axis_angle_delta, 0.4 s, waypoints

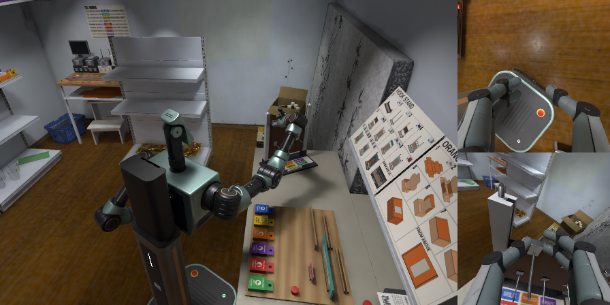R 754 -45 1108, 46 79 -41, 88 -33 35, 15, tips 0 -11 145, 12 23 147, -12 19 146. L 53 293 571, -34 14 -93, 82 52 -22, 39, tips 0 29 146, 12 -28 146, -12 -28 147. Base. Camera -569 -786 1878, 65 53 -55, 62 -78 -3

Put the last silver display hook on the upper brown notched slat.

right position: 0.0 0.0 0.0; gripper: 2.7; thumb: 0.0 -1.0 0.0; index: 0.0 0.6 0.0; middle: 0.0 0.7 0.0
left position: 0.0 0.0 0.0; rotation: 0.29 -0.96 0.00 0.1; gripper: 4.0; index: 0.0 0.0 0.0; middle: 0.0 0.0 0.0
base: 0.0 0.0 0.0
